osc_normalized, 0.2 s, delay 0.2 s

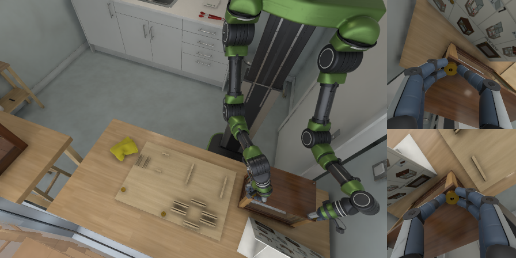R 605 98 1068, -1 -1 -100, -54 -84 1, 16, tips 0 -18 145, 12 15 145, -12 16 146. L 603 389 1068, 0 2 -100, 45 -89 -1, 16, tips 0 18 144, 12 -15 145, -12 -15 146. Base. Camera 983 -137 2038, -53 -14 -83, -34 94 6

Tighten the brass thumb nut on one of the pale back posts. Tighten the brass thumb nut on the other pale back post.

[-0.002, -0.003, 0.002, -0.006, 0.003, -0.009, 0.61, 0.000, -0.023, 0.000, 0.000, 0.016, 0.002, 0.000, 0.017, 0.002, 0.002, 0.002, -0.002, -0.004, -0.004, -0.010, 0.64, 0.000, 0.014, 0.003, 0.000, -0.010, 0.002, 0.000, -0.014, 0.001, 0.000, 0.000, 0.000]
